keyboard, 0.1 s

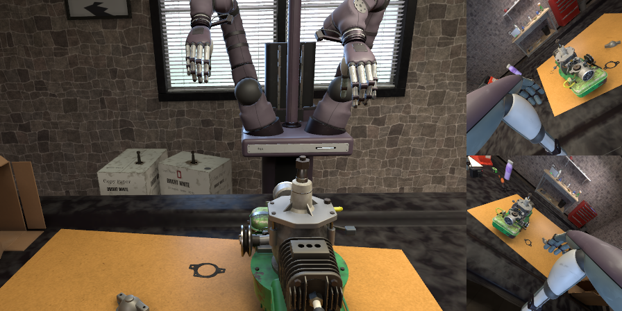R -87 115 1110, 0 100 0, -3 0 -100, 114, tips 15 -24 137, 21 109 141, 4 109 141, -13 110 136, -28 111 118. L 316 170 959, 0 100 0, 3 0 100, 106, tips 15 24 137, 19 -109 141, 4 -84 137, -12 -91 136, -29 -103 122. Camera 1316, -1 32 95, 100 3 0

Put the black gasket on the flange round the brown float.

L> x24 middle 1 3 -18 ring 2 5 -26 little 3 16 -31
